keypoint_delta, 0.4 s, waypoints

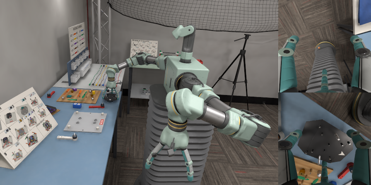R -199 780 1629, 0 100 0, -1 0 -100, 130, tips 0 -73 147, 64 36 148, -64 36 147. L 143 506 545, 0 100 0, -98 0 -22, 142, tips 0 82 147, 71 -41 147, -71 -41 147. Base. Camera 810, 3 41 91, 100 -6 0

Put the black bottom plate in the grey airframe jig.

R478448435465500481536500520t500506501i488495503m512494502 L500500500
